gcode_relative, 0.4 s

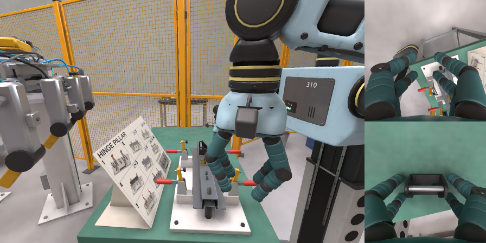R 243 -484 18, 0 0 -100, -48 -88 0, 69, tips 18 -42 131, 19 43 131, -19 42 131, -19 -43 131. L 484 321 328, 0 0 -100, 86 -52 0, 26, tips 19 22 131, 19 -21 131, -19 -21 131, -19 21 131. Base. Camera 597 525 487, -11 -95 -29, -99 12 -2

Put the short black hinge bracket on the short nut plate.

T1 G91 G1 X-0.1 Y0.2 Z-0.7 A0.1 B0.1 C-0.5 S48.6
T1 M100 (thumb) 0.0 13.2 0.0
T1 M100 (index) 0.0 -11.9 0.3
T1 M100 (middle) 0.0 -12.3 0.1
T1 M100 (ring) 0.0 12.1 0.5
T2 G91 G1 X0.0 Y0.0 Z0.0 A0.0 B0.0 C0.0 S26.8
